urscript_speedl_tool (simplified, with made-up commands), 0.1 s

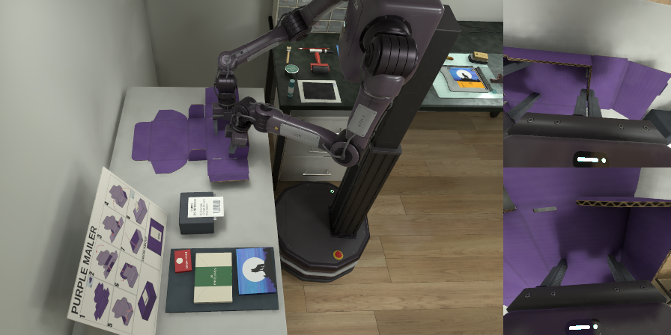R -35 1141 1063, 2 97 -24, 99 0 11, 77. L -13 1100 935, -21 98 -2, 11 1 -99, 3. Base. Camera 1157, 4 79 61, 100 -5 0

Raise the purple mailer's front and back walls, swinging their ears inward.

right: speedl(in_tool([0.000, 0.000, 0.000, 0.00, 0.00, 0.00]), a=5)
right: rq_move(74)
left: speedl(in_tool([-0.003, -0.001, 0.002, 0.00, 0.00, 0.00]), a=5)
left: rq_move(190)
set_base([0.000, 0.000, 0.00])
